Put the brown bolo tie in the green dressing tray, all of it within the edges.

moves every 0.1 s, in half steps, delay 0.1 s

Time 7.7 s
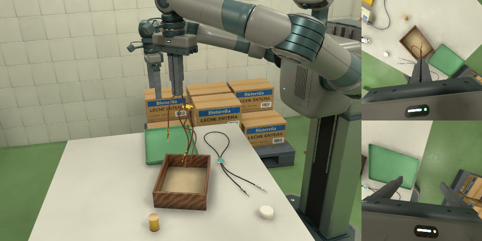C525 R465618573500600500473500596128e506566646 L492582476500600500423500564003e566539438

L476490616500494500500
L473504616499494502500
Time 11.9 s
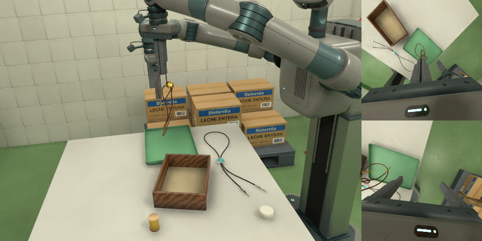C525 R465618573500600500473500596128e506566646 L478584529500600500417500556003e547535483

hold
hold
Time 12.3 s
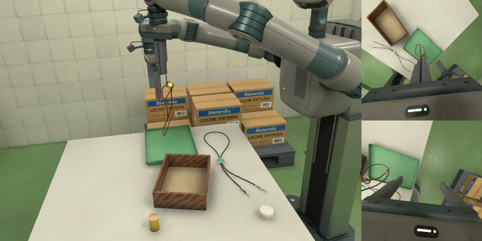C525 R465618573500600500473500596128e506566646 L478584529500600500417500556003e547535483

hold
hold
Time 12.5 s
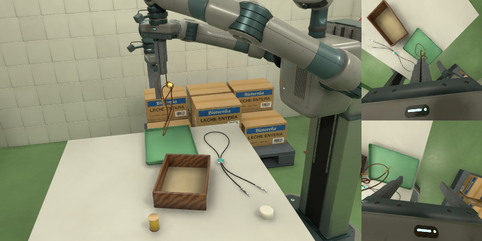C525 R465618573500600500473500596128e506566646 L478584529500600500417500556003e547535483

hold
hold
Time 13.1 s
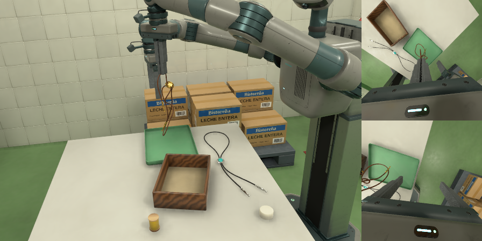C525 R465618573500600500473500596128e506566646 L478584529500600500417500556003e547535483

hold
hold
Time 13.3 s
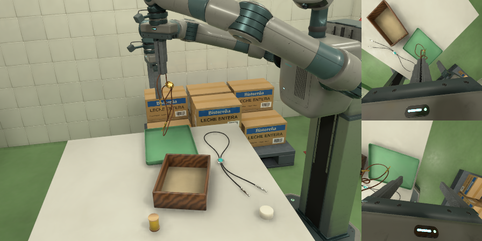C525 R465618573500600500473500596128e506566646 L478584529500600500417500556003e547535483

hold
hold
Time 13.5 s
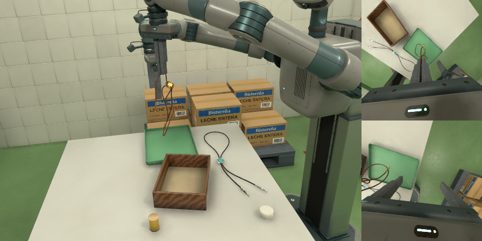C525 R465618573500600500473500596128e506566646 L478584529500600500417500556003e547535483

hold
hold
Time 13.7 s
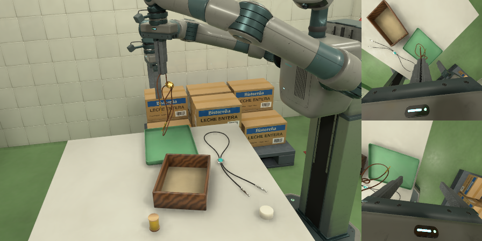C525 R465618573500600500473500596128e506566646 L478584529500600500417500556003e547535483

hold
hold
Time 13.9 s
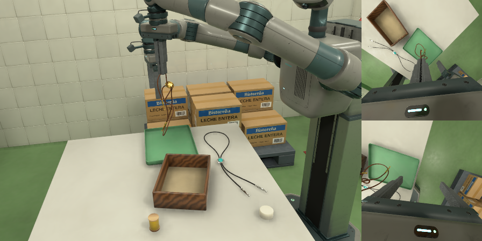C525 R465618573500600500473500596128e506566646 L478584529500600500417500556003e547535483

hold
hold
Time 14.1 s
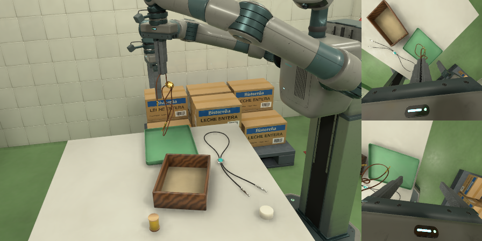C525 R465618573500600500473500596128e506566646 L478584529500600500417500556003e547535483

hold
hold
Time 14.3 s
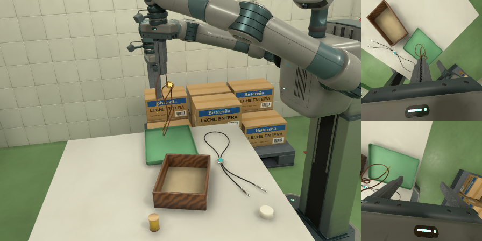C525 R465618573500600500473500596128e506566646 L478584529500600500417500556003e547535483

hold
hold
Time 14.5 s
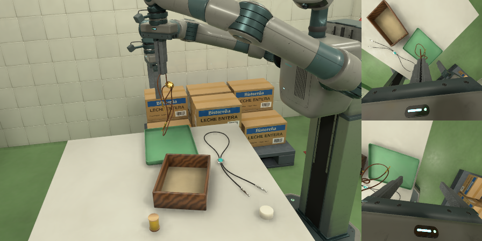C525 R465618573500600500473500596128e506566646 L478584529500600500417500556003e547535483

hold
hold
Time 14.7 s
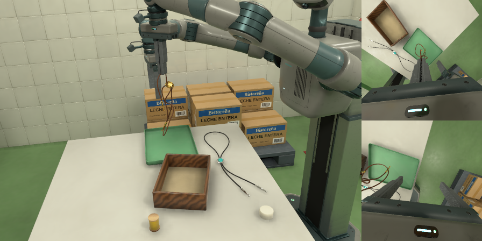C525 R465618573500600500473500596128e506566646 L478584529500600500417500556003e547535483

hold
L506512500
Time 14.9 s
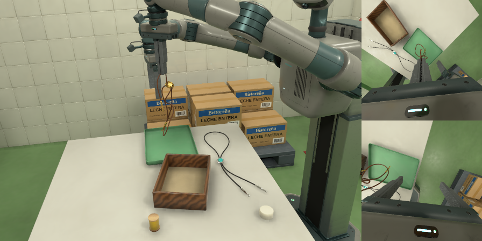C525 R465618573500600500473500596128e506566646 L478584529500600500417500556003e547535483

L506528500
L507554501
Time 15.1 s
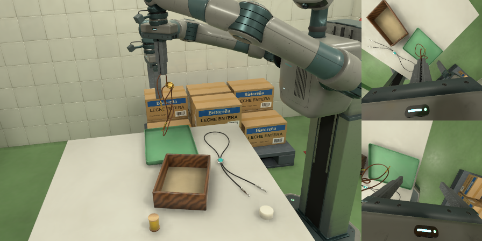C525 R465618573500600500473500596128e506566646 L478585529500600500417500556003e547535482

L507576501
L509594502
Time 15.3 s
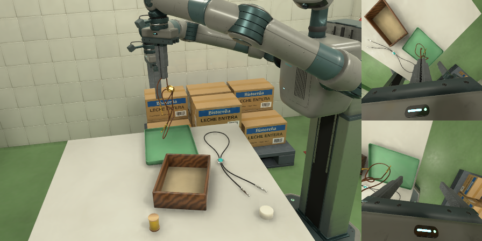C525 R465618573500600500473500596128e506566646 L478589530500600499417500556003e547537481

L509602502
L509604502
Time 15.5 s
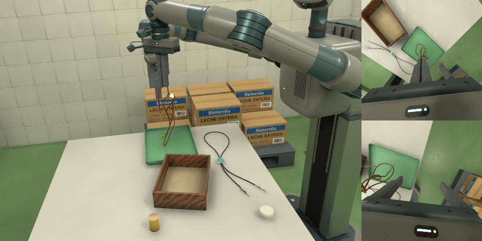C525 R465618573500600500473500596128e506566646 L479600530500600499417501556003e545542476

L507602498
L505598494e487546478
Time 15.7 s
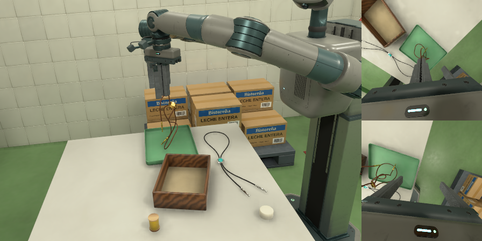C525 R465618573500600500473500596128e506566646 L479607530500600499417501556003e544544475

L505594488
L503588484
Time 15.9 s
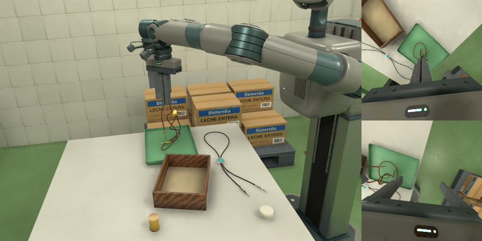C525 R465618573500600500473500596128e506566646 L479616530500600499417501556003e543548473

L503588481
L503586481
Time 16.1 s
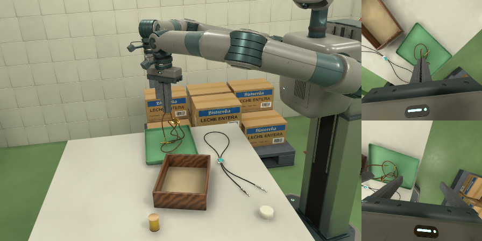C525 R465618573500600500473500596128e506566646 L479624528500600500417501556003e542551471

L501588480
L501588480
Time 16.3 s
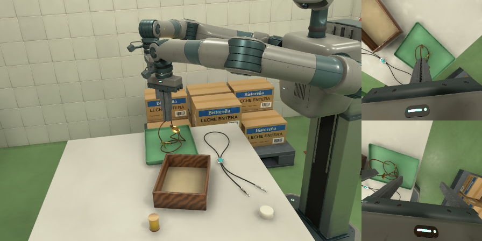C525 R465618573500600500473500596128e506566646 L479631527500600500417501556003e541555469

L501586480
L501578483
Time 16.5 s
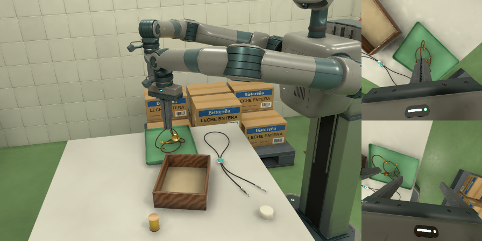C525 R465618573500600500473500596128e506566646 L479639525501600500417501556003e541560467

L502570486
L502560488e494532498
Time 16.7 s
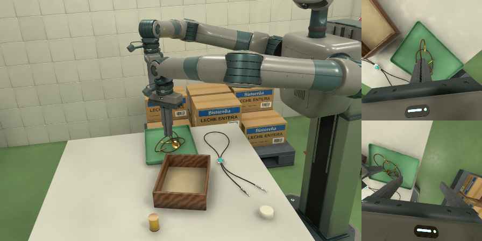C525 R465618573500600500473500596128e506566646 L479646524501600500417501556003e540564466

L502552491e494528500
L502544494
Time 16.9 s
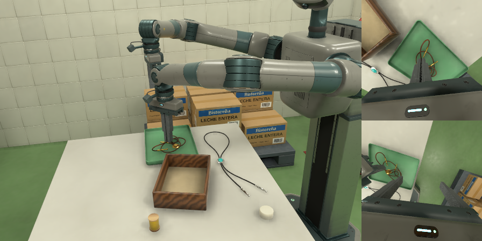C525 R465618573500600500473500596128e506566646 L479651523500600500417501556003e540567465

L503538497
L501522498
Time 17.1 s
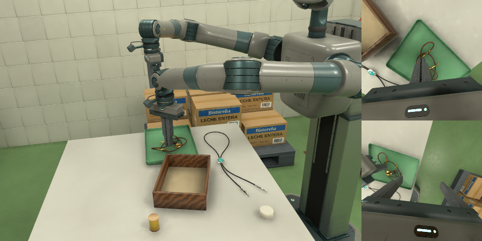C525 R465618573500600500473500596128e506566646 L479655522501600500417501556003e539568465

L501510498
hold
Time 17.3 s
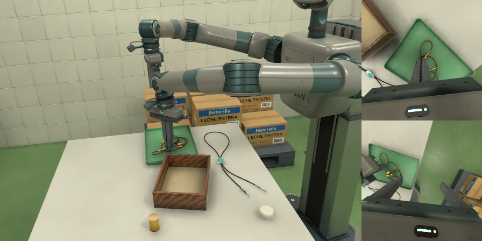C525 R465618573500600500473500596128e506566646 L479658522500600500417500556003e539570465

hold
hold
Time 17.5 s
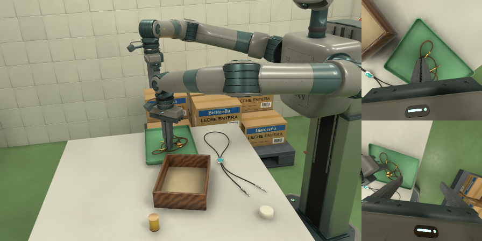C525 R465618573500600500473500596128e506566646 L479658522500600500417500556003e539570465

L503498500500498500523
hold
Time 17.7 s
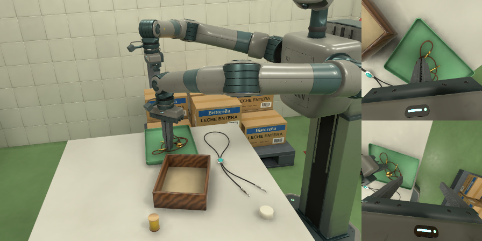C525 R465618573500600500473500596128e506566646 L479658522500600500417500556021e539570465

hold
hold
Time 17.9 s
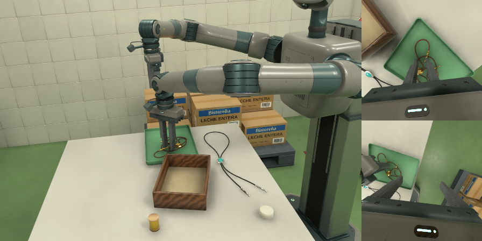C525 R465618573500600500473500596128e506566646 L479658522500600500417501556026e539570465

L504492498
L504480498
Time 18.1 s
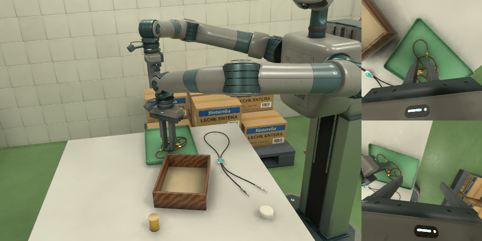C525 R465618573500600500473500596128e506566646 L479658522500600500417501556026e539570465

L504460498
L503440500
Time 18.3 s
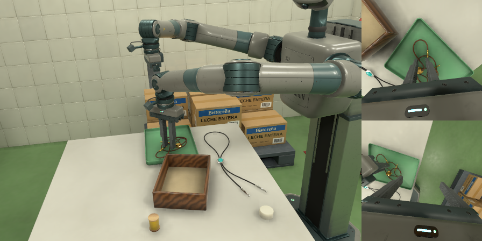C525 R465618573500600500473500596128e506566646 L479656522500600500417501556026e539570465

L503424500
L506414500
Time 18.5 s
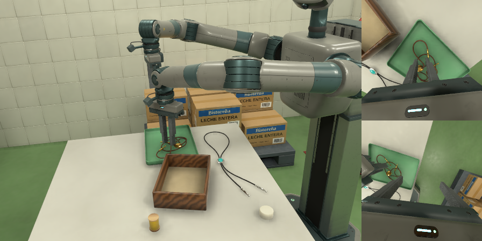C525 R465618573500600500473500596128e506566646 L479649523500600500417500556026e540566465

L512408502
L516398503
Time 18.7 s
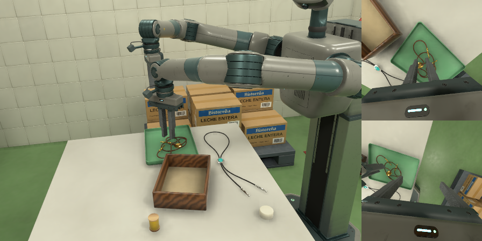C525 R465618573500600500473500596128e506566646 L479644523500600500417500556026e540564465

L520398504
L523402504e517444504
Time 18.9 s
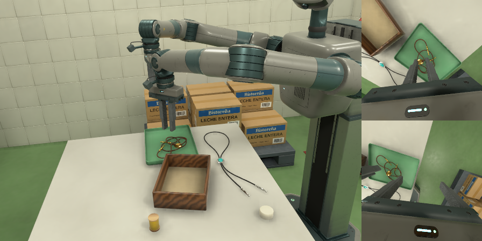C525 R465618573500600500473500596128e506566646 L481633523500600500417500556026e542557464

L521418502e515454504
L517438504
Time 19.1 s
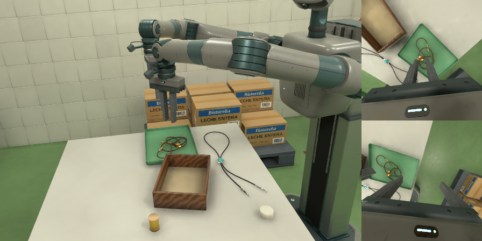C525 R465618573500600500473500596128e506566646 L482627523500600500417500556026e543554464

L512460502500500500500
hold
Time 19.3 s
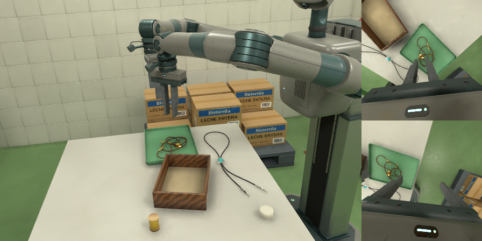C525 R465618573500600500473500596128e506566646 L483622524500600500417500556026e545550465

L504492498
hold
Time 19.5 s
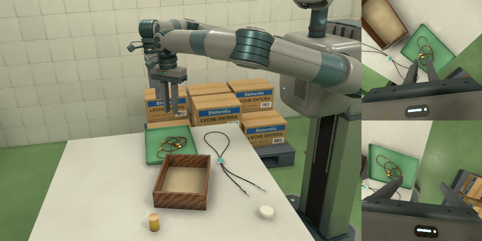C525 R465618573500600500473500596128e506566646 L484620524500600500417500556026e545549465

hold
hold
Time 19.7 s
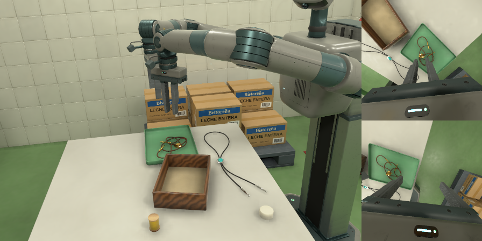C525 R465618573500600500473500596128e506566646 L484620524500600500417500556026e545549465

hold
L503498500
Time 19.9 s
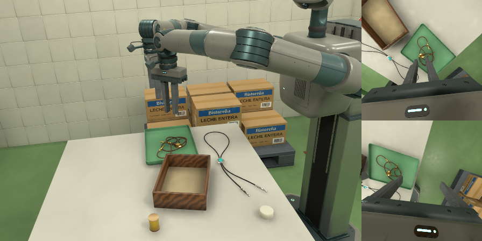C525 R465618573500600500473500596128e506566646 L484620524500600500417500556026e545549465

hold
hold
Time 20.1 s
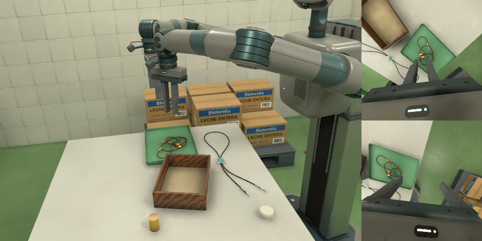C525 R465618573500600500473500596128e506566646 L484620524500600500417500556026e545549465

hold
hold
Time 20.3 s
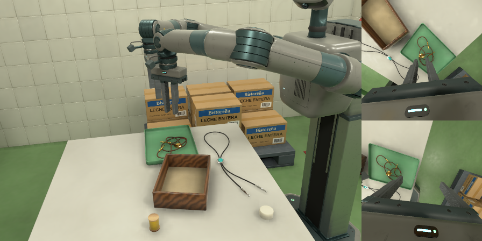C525 R465618573500600500473500596128e506566646 L484620524500600500417500556026e545549465

done
